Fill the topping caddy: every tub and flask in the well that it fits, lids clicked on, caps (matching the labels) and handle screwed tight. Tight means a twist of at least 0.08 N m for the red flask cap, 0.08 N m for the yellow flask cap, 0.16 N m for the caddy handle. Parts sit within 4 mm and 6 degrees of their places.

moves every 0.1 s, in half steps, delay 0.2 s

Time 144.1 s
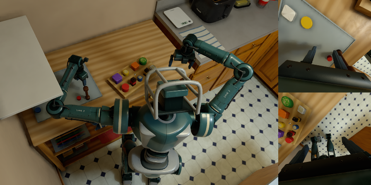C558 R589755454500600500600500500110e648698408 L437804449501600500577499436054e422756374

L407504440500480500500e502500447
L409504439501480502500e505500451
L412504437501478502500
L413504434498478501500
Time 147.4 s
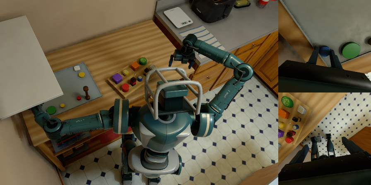C558 R589755454500600500600500500110e648699408 L374821403500600500598500479035e425756349

hold
L513478508
L530456518
L554454533
L575466548499500498500
L584476554
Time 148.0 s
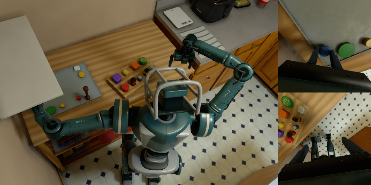C558 R589755454500600500600500500110e648699408 L377817405500600500598500479035e426755347

L588484556
L590486557e494508519
L589488555
L588488556
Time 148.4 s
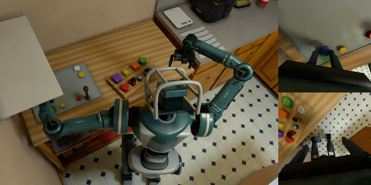C558 R589755454500600500600500500110e648699408 L395811417499600500598500479035e426754348

L588488556
L588486556
L589486555
L590488557
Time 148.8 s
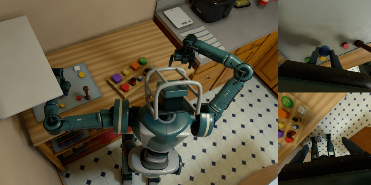C558 R589755454500600500600500500110e648698408 L414808429499600500598501479035e424755355

L591490554
L592492548
L596496543
L598496536499500498500
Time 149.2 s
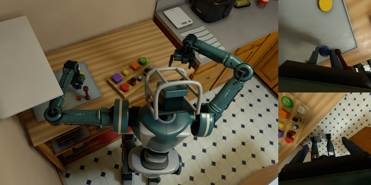C558 R589755454500600500600500500110e648698408 L434805442499600500598501479035e422756368

L599496534
L601496530
Re502500499 L601496527e519498572
L602498524
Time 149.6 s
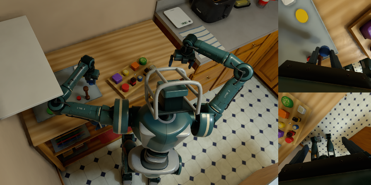C558 R589755454500600500600500500110e648698408 L456804450499600500598500479035e424758383

L603496526
L602496524
L600496525
L600496525
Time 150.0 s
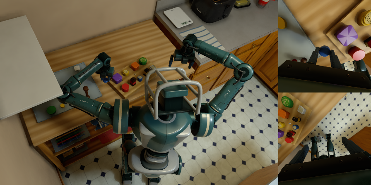C558 R589755454500600500600500500110e648698408 L478803456499600500598501479035e429758401

L600490525e556492578
Re501496502 L589468523e557480568
L582448521e559476561
L588460522e565482559
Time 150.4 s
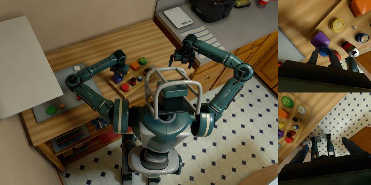C558 R589755454500600500600500500110e648698408 L501802462499600500598501479035e440757419

L595484524499500498500e574486558
L595510524
L585528521
L556542514
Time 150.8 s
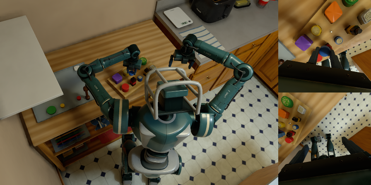C558 R589755454500600500600500500110e648699408 L521794467499600499598500479035e455753433

L527544508
L509528503
hold
L500502500
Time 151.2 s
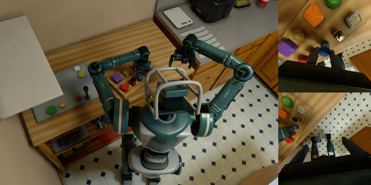C558 R589755454500600500600500500110e648699408 L534802471500600499598500479035e466756440

hold
hold
L499510498
L499522498
L499528498
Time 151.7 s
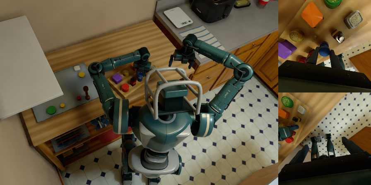C558 R589755454500600500600500500110e648699408 L534804471500600500598500479035e466757440

L499526498
L500520500
L500516500
L500514500
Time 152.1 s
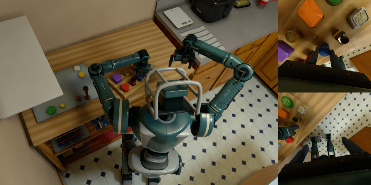C558 R589755454500600500600500500110e648699408 L534808470500600500598500479035e466760439

L500518500
hold
hold
L499508498
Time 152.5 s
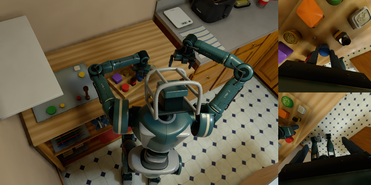C558 R589755454500600500600500500110e648699408 L534810471500600500598500479035e466761439

L499500498499500498510
L500498500499500498509
hold
hold
hold
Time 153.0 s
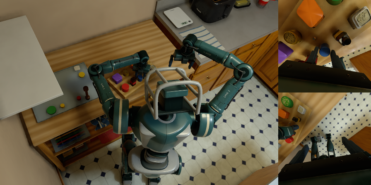C558 R589755454500600500600500500110e648699408 L534810471500600500598500479041e465761439

hold
L494474499
L483448500
L455442502e469468483
L427452504501500502503e451468471
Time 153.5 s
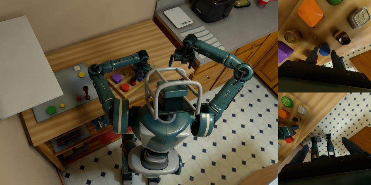C558 R589755454500600500600500500110e648699408 L533808471501600500598499479044e465760439

L410464507e438480460
L404480506500500500503
L404504506
L404528506498500501504
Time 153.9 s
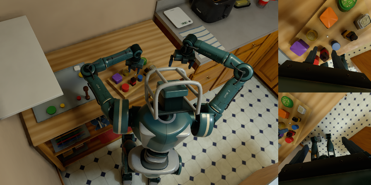C558 R589755454500600500600500500110e648699408 L519797471500600501598500479047e455754433

L405534507
L404528508501500502504
L401518508
L400508506
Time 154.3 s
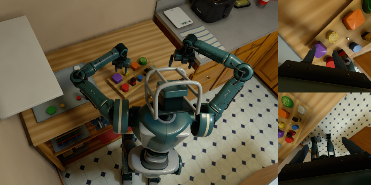C558 R589755454500600500600500500110e648699408 L501800472500600500598500479054e443757422

L400506506e466494455
L398506507
L398506507
L400506506
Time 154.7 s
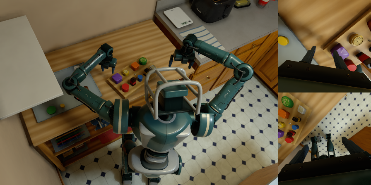C558 R589755454500600500600500500110e648699408 L476804474500600500598500479058e434758411

L400506506
L398508507
L402512507
L410518507
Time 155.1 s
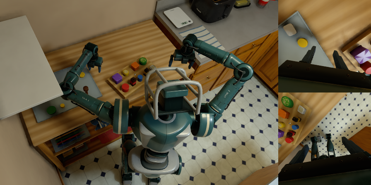C558 R589755454500600500600500500110e648699408 L453805475501600500598499479058e430758404

L433526505
L460530501
L481522501
hold
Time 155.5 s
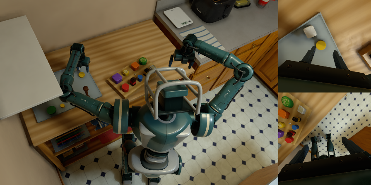C558 R589755454500600500600500500110e648699408 L434809476501600500598499479058e429759401

hold
hold
hold
L500516500500500500497
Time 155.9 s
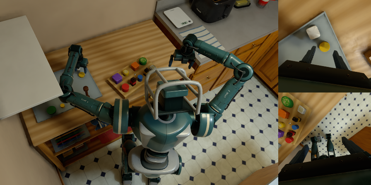C558 R589755454500600500600500500110e648699408 L432812476500600500598500479058e429760401

L501530497
L501536497
L499534498e499500498
L500530500
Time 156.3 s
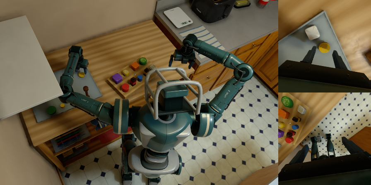C558 R589755454500600500600500500110e648699408 L432814476500600500598500479055e429761401

L500520500
L502512499
hold
L500500500
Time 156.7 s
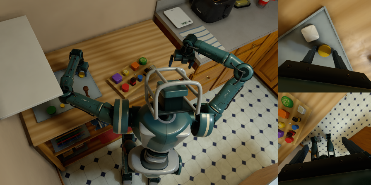C558 R589755454500600500600500500110e648699408 L432821476500600500598500479055e429761401

L500500500500500500460
L500500500500500500460
L500500500500500500460
L500500500500500500460
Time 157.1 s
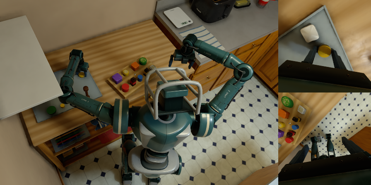C558 R589755454500600500600500500110e648699408 L432822476500600500598500479046e429761401

L500500500500500500490
L500500500500500500490
L500500500500500500490
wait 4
L516476501
L536452502
L563448503
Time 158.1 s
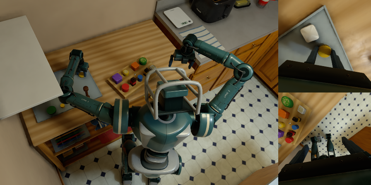C558 R589755454500600500600500500110e648699408 L432822476500600500598500479042e429761401

L587458506
L599468506
L604476506
L605478505
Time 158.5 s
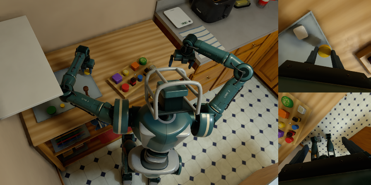C558 R589755454500600500600500500110e648699408 L445812477500600500598500479042e430760403

L607478506e525492543
L604478506e529490546
L604480506e534490549
L607480506
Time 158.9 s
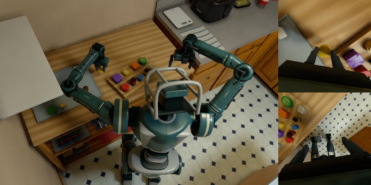C558 R589755454500600500600500500110e648699408 L465807478500600500598501479042e434759411

L607480506
L604484506
L597492506499500498500
L576508504
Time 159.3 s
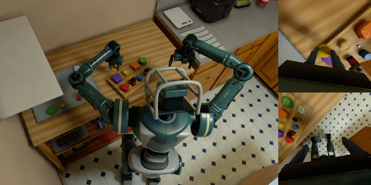C558 R589755454500600500600500500110e648698408 L492802480499600500598501479042e443757423

L550522502
L523518501
hold
hold
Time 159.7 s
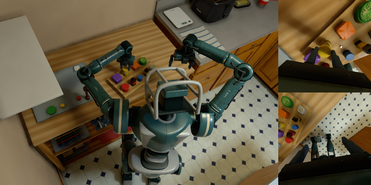C558 R589755454500600500600500500110e648698408 L508803481500600500598500479042e453758431

L500500500
L500502500
L500512500e500500500
L497522499e495502496
L497526499
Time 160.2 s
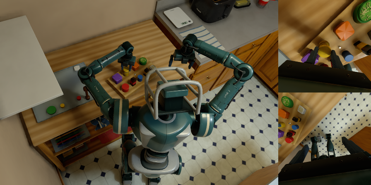C558 R589755454500600500600500500110e648698408 L509804481500600500598500479042e453759432

L500524500
L500520500
L500516500
L500516500
